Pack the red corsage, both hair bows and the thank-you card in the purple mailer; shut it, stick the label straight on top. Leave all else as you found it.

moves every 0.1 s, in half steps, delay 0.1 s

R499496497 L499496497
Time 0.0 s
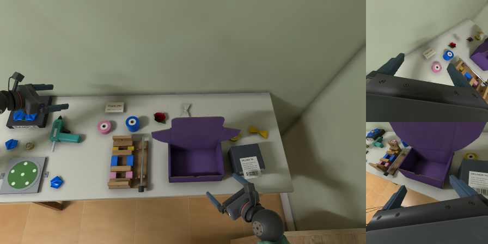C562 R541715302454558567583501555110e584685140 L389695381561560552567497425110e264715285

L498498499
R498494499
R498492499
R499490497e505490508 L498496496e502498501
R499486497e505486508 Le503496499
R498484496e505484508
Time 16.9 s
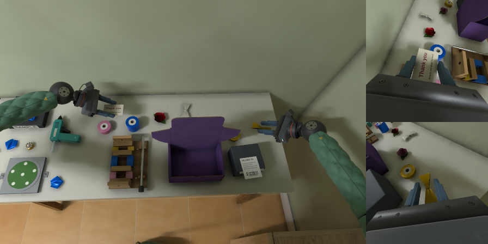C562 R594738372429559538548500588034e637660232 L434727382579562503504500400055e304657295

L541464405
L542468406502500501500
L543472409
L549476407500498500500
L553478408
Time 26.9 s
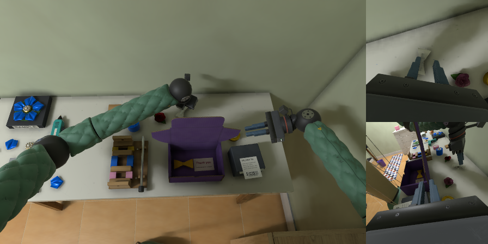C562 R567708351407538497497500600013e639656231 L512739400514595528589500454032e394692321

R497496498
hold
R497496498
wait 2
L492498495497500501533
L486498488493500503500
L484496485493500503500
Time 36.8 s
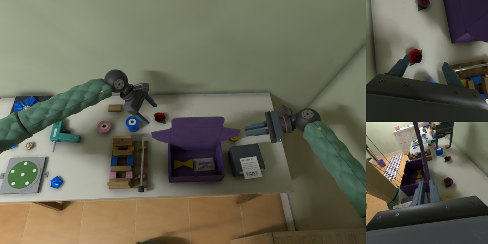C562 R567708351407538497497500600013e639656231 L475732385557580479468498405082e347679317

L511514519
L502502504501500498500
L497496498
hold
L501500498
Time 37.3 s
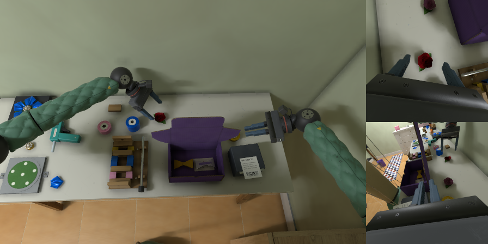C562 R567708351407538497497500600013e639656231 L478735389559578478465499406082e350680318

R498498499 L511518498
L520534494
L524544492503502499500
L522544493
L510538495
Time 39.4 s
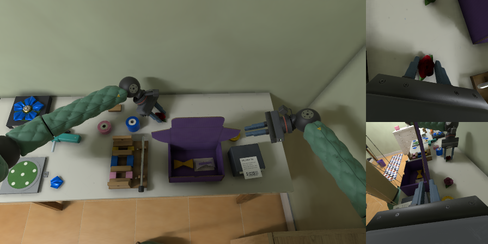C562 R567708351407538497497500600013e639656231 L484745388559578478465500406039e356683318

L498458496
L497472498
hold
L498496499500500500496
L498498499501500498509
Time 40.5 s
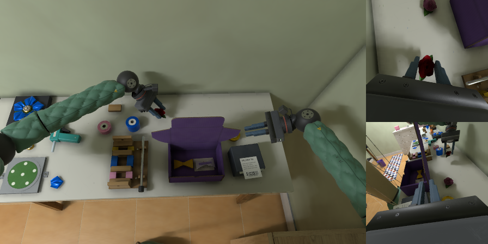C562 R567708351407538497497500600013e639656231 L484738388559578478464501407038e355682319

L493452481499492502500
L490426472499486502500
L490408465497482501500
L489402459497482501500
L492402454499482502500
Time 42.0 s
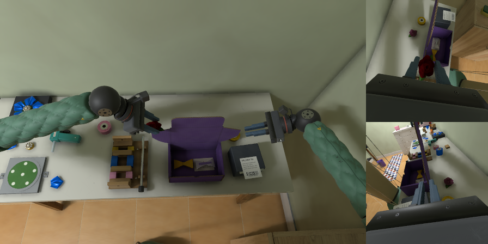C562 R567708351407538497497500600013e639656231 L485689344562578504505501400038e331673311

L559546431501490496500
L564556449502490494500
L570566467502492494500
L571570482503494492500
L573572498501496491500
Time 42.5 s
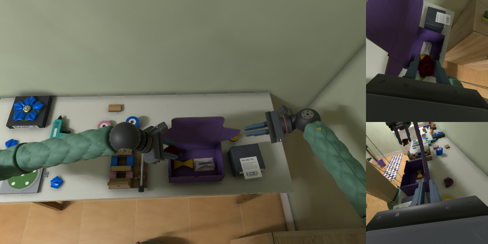C562 R567708351407538497497500600013e639657231 L502702328565575511514502401038e345691303

L574572510501496491500
L573572519499498490500
L572570525499500487500
L560568525499500490500
L550568518500500493500
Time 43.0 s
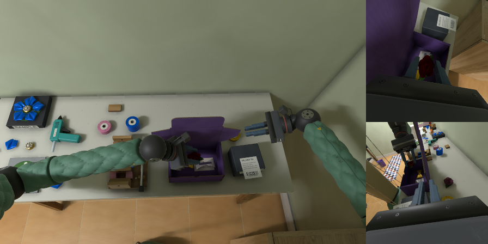C562 R567708351407538497497500600013e639657231 L523722331571569512517500401038e361703297

L540564512
L529556507
L521544504
L517532504500500500522
L512520500
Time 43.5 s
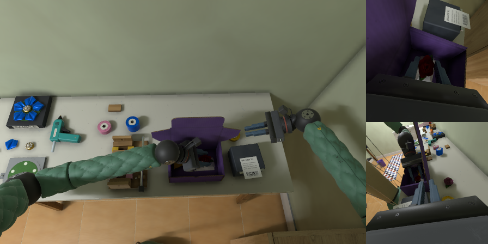C562 R567708351407538497497500600013e639656231 L534740334573567512516500401038e372709294

L503506499
hold
hold
hold
hold
L483472496
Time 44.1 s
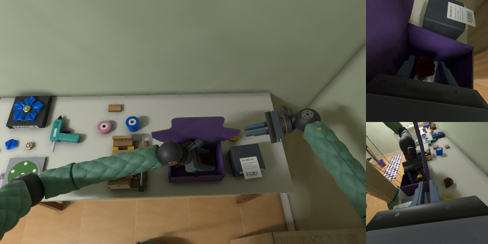C562 R567708351407538497497500600013e639656231 L535742334573567512516500401060e373709294

L468444494
L456426490500502500500e463474524
L449418483499504497500e454468527
L433432468495510497500e433464518
L416452450490516493500
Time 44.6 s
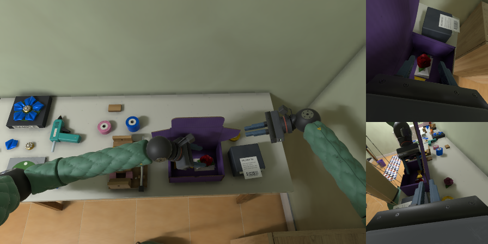C562 R567708351407538497497500600013e639657231 L523725330575566509513498401060e360703297

L406468450487518491500
L399474458487514491500
L396476473489510491500
L395478489490508489500
L396478509494506487500
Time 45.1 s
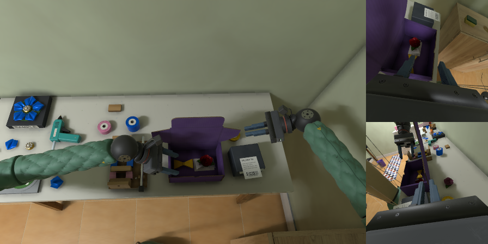C562 R567708351407538497497500600013e639657231 L496717321580560493501487401060e330688293

L399478523497504486500e407424489
L406478541501500484500
L417476561507498483460
L435474577510496480460
L459472585513494480460
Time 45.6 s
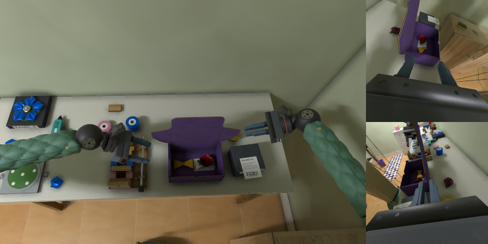C562 R567708351407538497497500600013e639657231 L473711335588547495499491400037e309671288

L483476577516494482477
L499482559514494485500
L504490531508496491500
hold
hold
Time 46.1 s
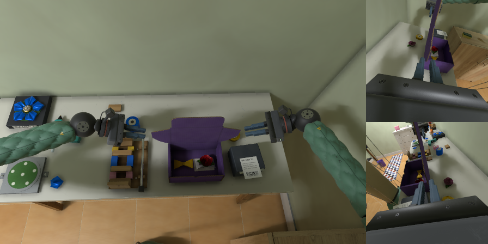C562 R567708351407538497497500600013e639657231 L471708348593537503503500400014e310673286

hold
hold
hold
R469502496 L527502499
R440506497 L556504498
R428506496500502500500 L572502499500498500500
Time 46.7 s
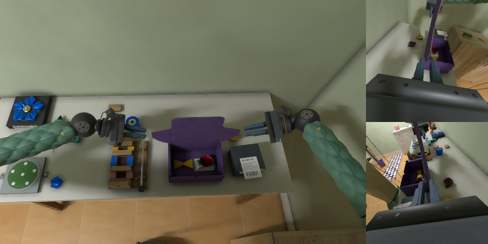C562 R565708351407538497497500600013e639657231 L473708348593537503503500400014e311674287

R430500497500506500500 L569502500500494500500
R435498498500512500500 L564498501500488500500
R446496498500518500500 L550498500500482500500
R471496500500526500500 L528496501500474500500
R490496501500534500500 L507496500501466498500
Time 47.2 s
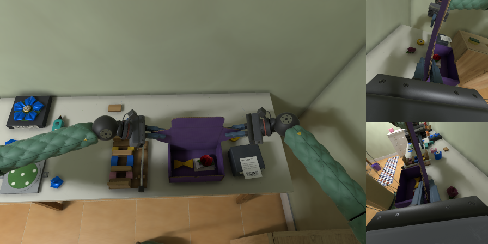C562 R546709351408538507507500600013e637661229 L492709349592538512513500401014e326686291

R498496499500538500500 L499496497501462498500
R501496496500538500500e514488461 L496498495500462500500
R501496496500538500500 L495500497500460500500
R499498497503538499500 L495500497500460500497
R498500496501534498500 L497500498502464501509
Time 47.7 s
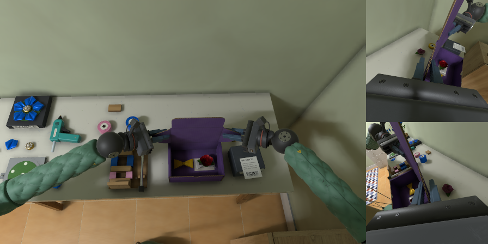C562 R547709350416538538541500591014e642657216 L492709349582537543546500411015e341711259

R498498496500530500500 L499498497502468501500e604574384
R497498498500526500500 L498498496500472500500e624572373
R497496498500520500500 L498500496500480500500e638560370
R498496496500514500500 L497500498500484500500e652548370
R497496498500508500540 L497500498500490500540e636530395
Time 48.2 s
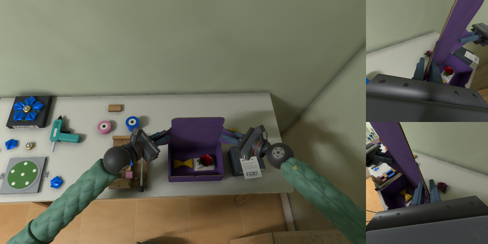C562 R547709350427538557562500579014e645652212 L492709348570537562566500425015e373727226

R494498501500496500540 L500500500500502500540e557512468
R490496505502482501540 L502498504501518498540e472496546
R485496509501472503540 L503496509501528498536
R486494510501466503537 L503494509501534498500
R490492505502464501500 L506494506502538497500
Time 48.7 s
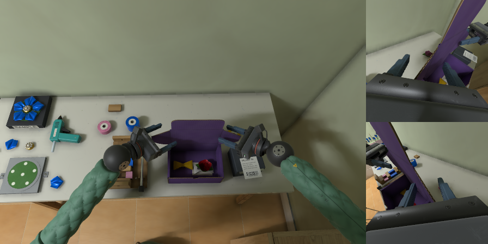C562 R545709351420536547551500586064e641658216 L493709349577536553557500418091e366726235

R492492502502462504500 L507494504503540495500
R492492502502464508500 L509492501503538492500
R491492503502466511500 L506490502503536488500
R491490503503468517500 L503490502504534483500
R491490503505472522500e464538548 L502490504505530477500
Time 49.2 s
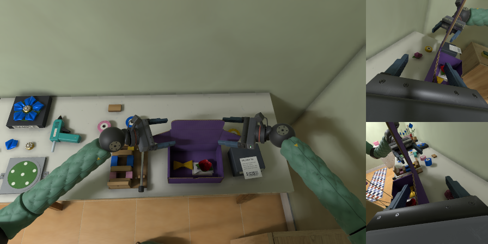C562 R543708353406529518519501598091e634667227 L496708351593529524526499403091e345712264

R491488503503478528500 L501488503504524472500e504492524
R492486502502482530500 L501486503504518469500e535522490
R491488499503484528500 L507488500505516470500e556536477
R486490496502488523500 L512488496505512474500
R475494479501494513500 L519492482
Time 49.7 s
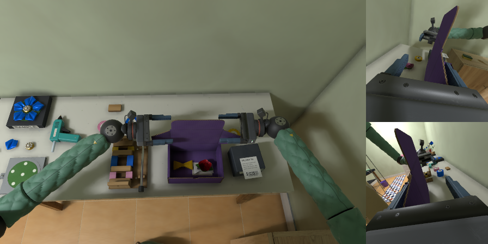C562 R541705354400504500500500600091e625676234 L497705352600504506506500400091e351715262

R469496463 L527498465501502496500
R462496456 L534496455
R457498460 L538498460
R454500465 L545498467
R453498474 L549498477
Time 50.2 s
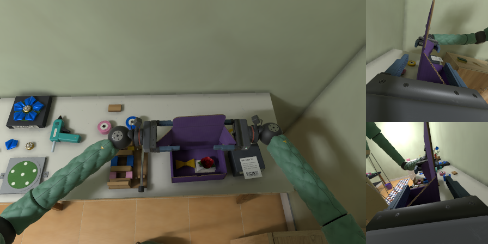C562 R532705344400500498498500600091e626678228 L506705344600500504504500400091e356718260

R450498482 L549496484
R451498487 L543496490
R469498492 L525496495
R488496497 L507496497
hold
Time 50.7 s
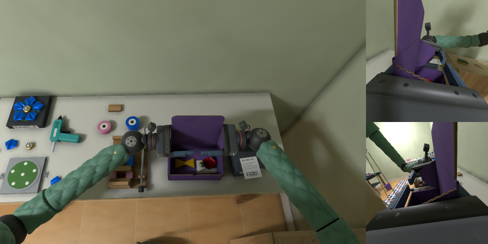C562 R523705341400500498498500600091e624680227 L516705341600500505505500400091e362720262

R497496498500500500476 L497498498500500500476
hold
hold
hold
hold
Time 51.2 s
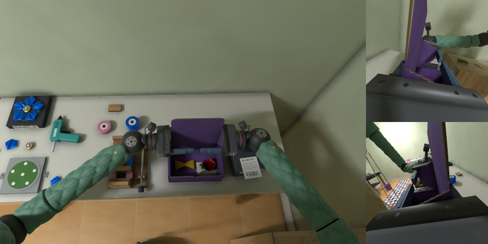C562 R523705341400500498498500600069e624680227 L516705341600500504504500400069e361719262

R497496498500500500497
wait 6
R497500491510500499500 L499502490512500500500
R496506481522500500500e495506492 L500506481522498500500
R497510472531500501500 L500510471531498501497
R497514467535498501500 L499514468535500501500
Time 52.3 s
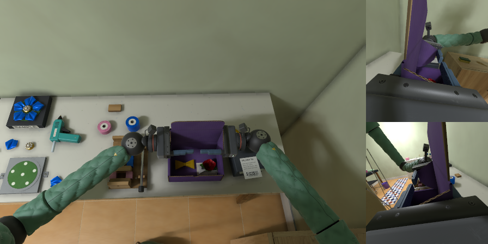C562 R523706339400500499499492600069e625680225 L516706339600500505505508400069e361720260

R498516470538498501500 L499518468538500501500
R497518472538500501500 L500518471538500501500
R497522472538500501500 L499522473538502501500
R498520475533498500500 L499520476534500499500
R497518479528498501500 L500518478529500500500
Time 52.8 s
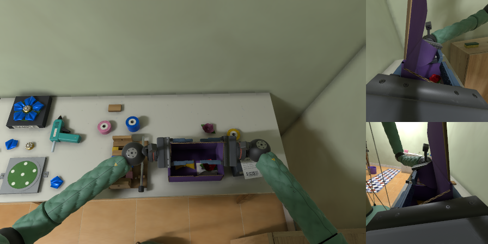C562 R523712331400500498499455589069e621686216 L516712331600500505505545411069e363723249

R497514483521500501500 L500514486522500500519
R497508491512500500500 L498508492513500499500
hold
hold
L494496498
